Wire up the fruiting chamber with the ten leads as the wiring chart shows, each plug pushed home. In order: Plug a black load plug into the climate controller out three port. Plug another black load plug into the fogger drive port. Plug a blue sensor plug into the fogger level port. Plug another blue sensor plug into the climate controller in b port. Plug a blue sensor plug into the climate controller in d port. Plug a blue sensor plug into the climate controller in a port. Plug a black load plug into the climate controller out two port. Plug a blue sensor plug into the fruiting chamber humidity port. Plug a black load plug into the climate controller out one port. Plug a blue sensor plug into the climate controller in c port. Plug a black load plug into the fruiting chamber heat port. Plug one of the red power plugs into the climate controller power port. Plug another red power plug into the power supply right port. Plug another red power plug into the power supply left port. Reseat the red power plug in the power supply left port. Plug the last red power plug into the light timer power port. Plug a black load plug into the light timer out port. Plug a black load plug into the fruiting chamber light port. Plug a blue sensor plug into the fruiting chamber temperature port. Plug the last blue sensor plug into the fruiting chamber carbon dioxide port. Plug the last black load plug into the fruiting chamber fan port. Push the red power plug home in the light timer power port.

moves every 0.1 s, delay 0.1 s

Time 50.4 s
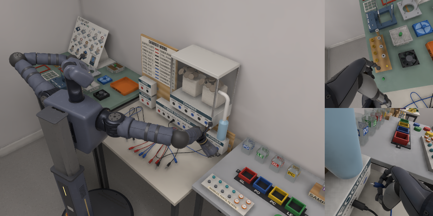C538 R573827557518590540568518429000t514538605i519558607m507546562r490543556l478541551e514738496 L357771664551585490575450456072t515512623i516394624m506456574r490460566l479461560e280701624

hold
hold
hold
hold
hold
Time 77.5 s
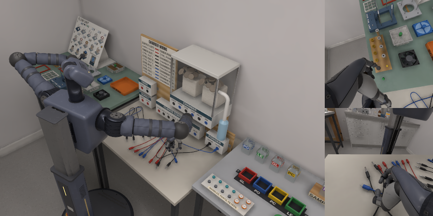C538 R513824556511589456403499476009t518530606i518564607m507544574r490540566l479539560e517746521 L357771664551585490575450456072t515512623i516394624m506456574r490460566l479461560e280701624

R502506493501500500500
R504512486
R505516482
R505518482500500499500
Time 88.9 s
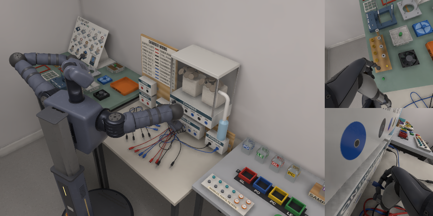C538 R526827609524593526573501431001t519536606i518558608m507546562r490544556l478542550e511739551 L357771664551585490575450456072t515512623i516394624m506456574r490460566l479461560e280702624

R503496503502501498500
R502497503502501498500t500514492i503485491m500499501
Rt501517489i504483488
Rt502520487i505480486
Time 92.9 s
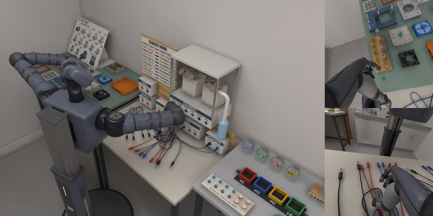C538 R494820578516590459406501465016t517526606i517568608m507544574r490540566l478539559e514744541 L357771664551585490575450456072t515512623i516394624m506456574r490460566l479461560e280701624

R488500486500534500500
R489500486500534500500
R489500486500534501500
R488501486500535501500
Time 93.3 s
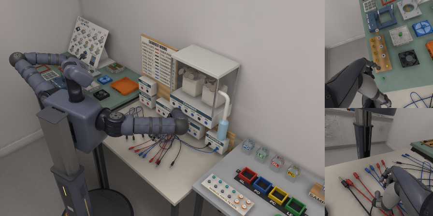C538 R488820572494590457401501515016t517526606i517568608m507544574r490540566l478539559e517744523 L357771664551585490575450456072t515512623i516394624m506456574r490460566l479461560e280701624

R488502486500535500500
R488502485500534500500
R487503484500534501500
R487504484501533501500
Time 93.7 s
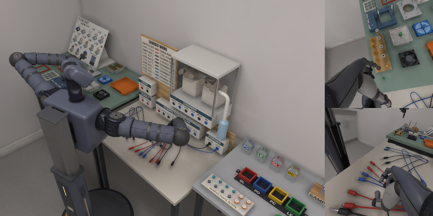C538 R482821567472590465422501563016t517526606i517568608m507544574r490540566l478539559e516742502 L357771664551585490575450456072t515512623i516394624m506456574r490460566l479461560e280701624

R487506485501531500500
R488506486500528500500
R490505489500522500500
R493504493501515500500
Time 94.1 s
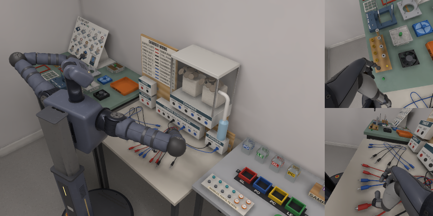C538 R476823561459589482459500591016t517526606i517568608m507544574r490540566l478539559e509739482 L357771664551585490575450456072t515512623i516394624m506456574r490460566l479461560e280701624

R497503496500508500500
R500501499
hold
hold
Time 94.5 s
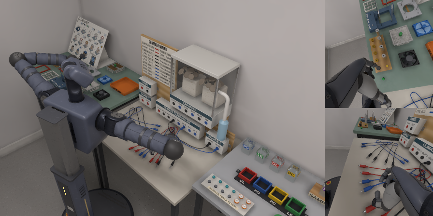C538 R474824559457590488473500596016t517526606i517568608m507544574r490540566l478539559e507737478 L357771664551585490575450456072t515512623i516394624m506456574r490460566l479461560e280701624

R493505498
R486511496501499500500
R483515495
R484517495500499500500
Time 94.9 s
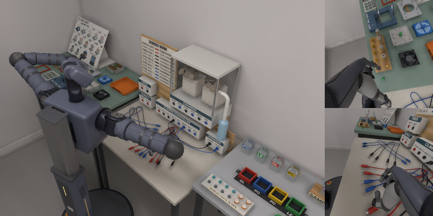C538 R471826558457590488472500596016t517526606i517568608m507544574r490540566l478539559e507738478 L357771664551585490575450456072t515512623i516394624m506456574r490460566l479461560e280701624

R488518496
R493517498
R498513499
R499509499
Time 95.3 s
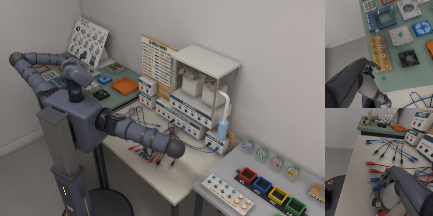C538 R466834557457590488472500596016t517526606i517568608m507544574r490540566l478539559e509740482 L357771664551585490575450456072t515512623i516394624m506456574r490460566l479461560e280701624

hold
R500502500
Rt501504500i500496500
Rt500505500i500495500
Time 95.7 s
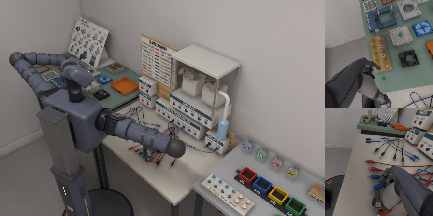C538 R466836556457590488472499596016t517526606i517568608m507544574r490540566l478539559e510741484 L357771664551585490575450456072t515512623i516394624m506456574r490460566l479461560e280701624

Ri500495500
Ri501495500
Rt499498500i500499499
Rt501509497i502489495m500500499r500500499l501500499
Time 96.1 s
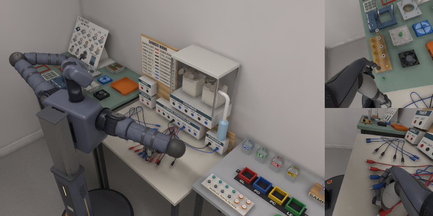C538 R466836557457590488472499596010t518529606i518564608m507544574r490540566l478539559e510741484 L357771664551585490575450456072t515512623i516394624m506456574r490460566l479461560e280701624

Rt502520490i504480488m500500497r500500497l501500497
Rt504527485i506475483
Rt504525485i505478485m500500497r500500497
Rt503521488i504481489m500500497r500500497l501501498
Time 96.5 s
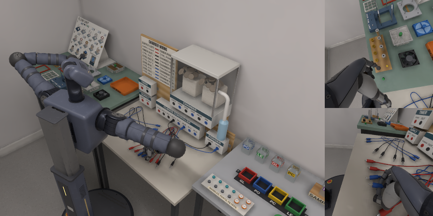C538 R466837556457590488472500596001t517535604i519557605m507544571r490540563l479539557e510741484 L357771664551585490575450456072t515512623i516394624m506456574r490460566l479461560e280701624

Rt502516492i503484493m500500497l501501498
Rt502513494i503487494m500500497r500500497l500501498
Rt501510495i502488494m500500497l500500498
Rm500500497r500501497l500500498
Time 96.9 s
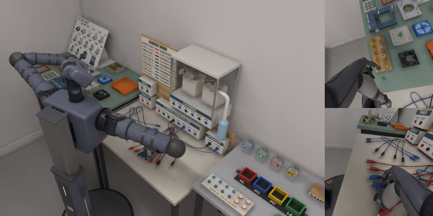C538 R466836556457590488472500596000t517536605i518558607m507544568r490540560l479540554e510741484 L357771664551585490575450456072t515512623i516394624m506456574r490460566l479461560e280701624

hold
Rm500500497r500501498l500501498
hold
hold
